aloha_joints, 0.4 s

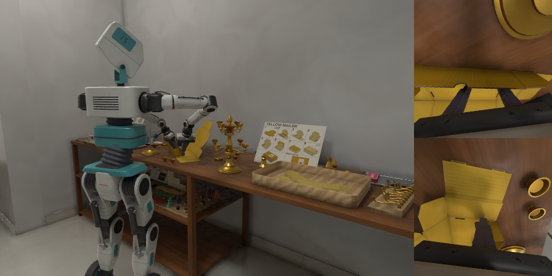R joints 89 52 -119 106 77 -36 20, 488 -181 34, 28 34 -90, -64 77 9, 0. L joints 85 -3 -123 51 96 -34 22, 631 -66 19, 38 -29 -88, 61 79 0, 69. Torso joints 398. Base. Camera -1238 -996 483, 93 33 -17, 34 -94 0
[1.475, -0.058, -2.144, 0.895, 1.670, -0.599, 0.383, 0.54, 1.558, 0.912, -2.080, 1.844, 1.335, -0.620, 0.351, 0.00, 0.398, 0.000, 0.000, 0.000]

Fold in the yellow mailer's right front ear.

[1.448, -0.069, -2.139, 0.856, 1.682, -0.603, 0.350, 0.54, 1.532, 0.728, -2.057, 1.744, 1.238, -0.611, 0.525, 0.00, 0.395, 0.000, 0.000, 0.000]
